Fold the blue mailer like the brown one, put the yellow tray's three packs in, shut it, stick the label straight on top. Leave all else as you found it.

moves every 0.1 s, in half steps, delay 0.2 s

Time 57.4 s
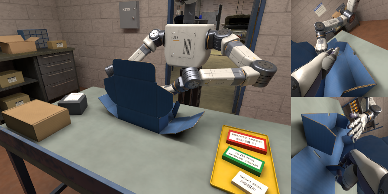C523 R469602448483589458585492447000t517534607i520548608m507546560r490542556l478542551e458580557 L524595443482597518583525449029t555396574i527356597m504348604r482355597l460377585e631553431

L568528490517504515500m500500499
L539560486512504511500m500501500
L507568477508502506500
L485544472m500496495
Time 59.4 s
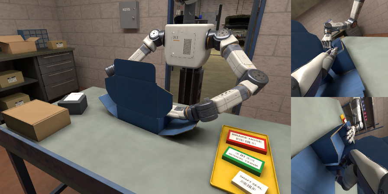C523 R469602449483589458585492447000t517534607i520548608m507546560r490542556l478542551e458580557 L525610426471589535576543451025t552394573i527356597m504350606r482355597l461377586e623565435

Lt508506504
L504542504t504504505l499499498
Lt505505505l499499497
Lt506506505
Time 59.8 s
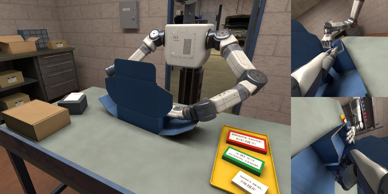C523 R469602449483589458585492448000t517534607i520548608m507546560r490542556l478542551e458580557 L524610427471589535576543451026t554394572i527356597m504350606r482355597l461379587e622565435

Lt505505505l499498496
R497518496t503514492i504485487 Lt506506506l499498496
R497510496t501505497i501495496m500500501 Lt506506506l499497495
R497502496t500499500i500501500 Lt505506506l499497494
R496500496t500496500i499503501 Lt505506506l499496493
